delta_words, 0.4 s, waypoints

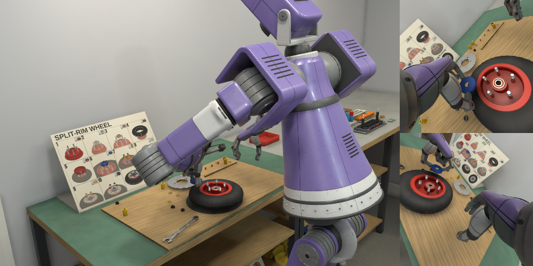R 157 586 1476, 0 100 0, -96 0 28, 59, tips 15 10 124, 21 84 125, 4 84 125, -13 84 121. L -48 626 1343, -1 100 0, 36 0 -93, 24, tips 16 -20 106, 16 -74 108, 6 -45 62, -10 -43 55. Base. Camera 709, -1 31 95, 100 5 0

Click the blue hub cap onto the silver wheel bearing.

R down 1 tipaway 0 close 1t500500500i501500500r500500500 L right 68 up 1 away 7 cw 12 tipright 1 close 15t500493498i500507498m500500500r500500500 B500500500
